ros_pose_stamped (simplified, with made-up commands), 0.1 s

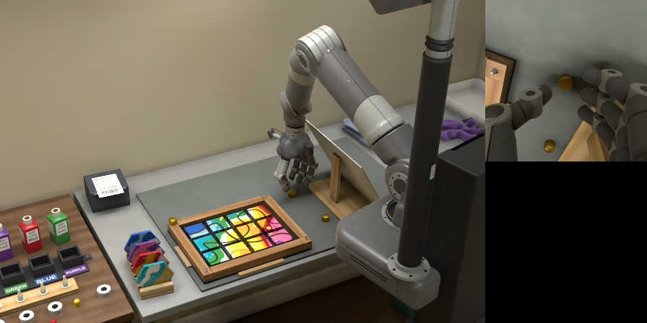R 633 -145 65, 0 0 -100, 12 -99 0, 37, tips 0 -31 176, 30 29 178, 0 30 178, -30 29 178. Base. Camera -825 1214 1363, 67 -53 -52, -63 -78 -1
pose: {position: {x: 0.6326, y: -0.1450, z: 0.0654}, orientation: {x: -0.998, y: -0.060, z: -0.002, w: 0.000}}
gripper: {position: 0.0374}
thumb: {thumb_x: 0.0000, thumb_y: -0.0311, thumb_z: 0.1762}
index: {index_x: 0.0303, index_y: 0.0287, index_z: 0.1778}
middle: {middle_x: 0.0000, middle_y: 0.0295, middle_z: 0.1784}
ring: {ring_x: -0.0303, ring_y: 0.0290, ring_z: 0.1782}
base: {forward: 0.0000, left: 0.0000, turn_left: 0.000}

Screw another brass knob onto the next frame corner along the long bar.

pose: {position: {x: 0.6327, y: -0.1449, z: 0.0623}, orientation: {x: -0.997, y: -0.073, z: -0.001, w: 0.000}}
gripper: {position: 0.0379}
thumb: {thumb_x: 0.0000, thumb_y: -0.0313, thumb_z: 0.1762}
index: {index_x: 0.0303, index_y: 0.0288, index_z: 0.1778}
middle: {middle_x: 0.0000, middle_y: 0.0296, middle_z: 0.1784}
ring: {ring_x: -0.0303, ring_y: 0.0289, ring_z: 0.1780}
base: {forward: -0.0001, left: 0.0000, turn_left: 0.000}
